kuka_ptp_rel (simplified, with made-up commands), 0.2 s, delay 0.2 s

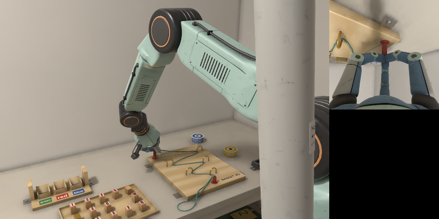R joints 4 51 87 -64 39 63, 587 -187 52, 18 -58 -79, 94 -13 31, 0, tips 0 -5 133, 9 6 132, -4 5 134. Torso joints 285. Base. Camera -174 483 548, 69 -65 -31, -69 -72 -2

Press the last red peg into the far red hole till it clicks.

PTP_REL {A1 -0.17, A2 0.58, A3 -0.47, A4 -0.02, A5 0.10, A6 0.17}
